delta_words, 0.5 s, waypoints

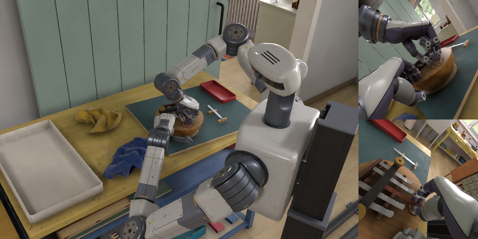R 64 851 1259, 0 100 0, 90 0 43, 6, tips 15 35 124, 24 57 126, 7 57 125, -10 40 63, -21 40 56. L -2 870 1212, 7 81 59, -10 59 -80, 30, tips 15 -24 124, 21 -69 125, 4 -69 125, -12 -70 122, -27 -72 109. Base. Camera 1748, 2 56 83, 100 -4 0

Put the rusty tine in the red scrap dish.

R right 3 up 1 near 7 tipaway 0 close 6t501508498i499495498m500496498r500500496l500500498 L left 1 down 8 tipnear 1 close 3t500500500i500500501m500507498r500500500l500500500 B500500500
